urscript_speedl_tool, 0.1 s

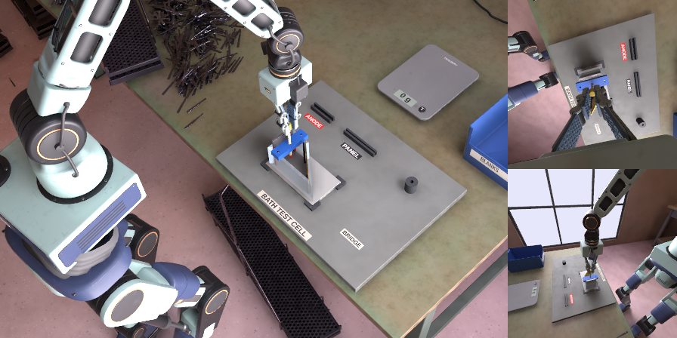R -29 1112 885, -1 100 2, 76 0 65, 11. Camera 1290, -8 82 57, 100 9 0

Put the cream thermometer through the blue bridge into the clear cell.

speedl(in_tool([0.000, -0.001, 0.055, 0.00, 0.00, 0.00]), a=5)
rq_move(255)
